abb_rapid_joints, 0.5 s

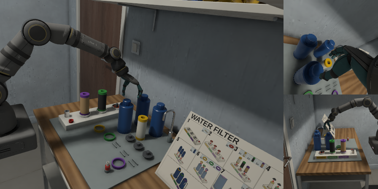R joints 2 31 -5 81 -29 41 56, 609 -109 228, 0 0 -100, 72 -69 0, 62, tips 13 2 105, 20 77 105, 6 77 105. Torso joints 573. Base. Camera 66 -805 608, 61 69 -39, 78 -62 12
MoveAbsJ [1.8,31.4,-5.3,80.6,-29.1,41.4,55.6], vmax, fine, tool0;
g_MoveTo 61.7;
Set_thumb [12.6,2.4,104.7];
Set_index [20.2,76.7,105.5];
Set_middle [5.6,76.7,105.3];
Set_torso [573.2];
Set_base [0.0,0.0,0.0];

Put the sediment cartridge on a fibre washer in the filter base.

MoveAbsJ [14.1,44.2,-2.3,70.5,-23.8,33.7,41.1], vmax, fine, tool0;
g_MoveTo 61.6;
Set_thumb [12.6,2.8,104.6];
Set_index [20.2,76.0,105.4];
Set_middle [5.5,76.0,105.3];
Set_base [0.0,-0.1,0.0];
